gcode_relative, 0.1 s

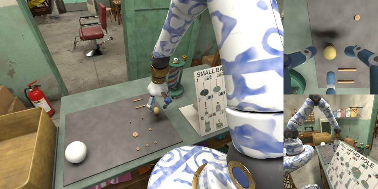R 455 -129 85, -1 0 -100, 73 69 -1, 59, tips 0 -38 147, 33 18 146, -33 19 147. Base. Camera 103 212 589, 61 -44 -66, -59 -80 -1

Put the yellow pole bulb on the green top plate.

G91 G1 X0.0 Y0.2 Z-0.4 A0.0 B0.0 C0.0 S59.2
